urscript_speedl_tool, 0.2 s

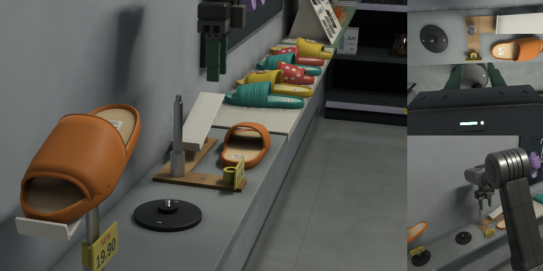R 29 256 1147, 1 100 0, 22 0 98, 50. Camera 464, 1 31 95, 100 -2 0

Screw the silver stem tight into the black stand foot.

speedl(in_tool([0.065, -0.026, 0.038, 0.00, 0.00, 0.18]), a=5)
rq_move(139)
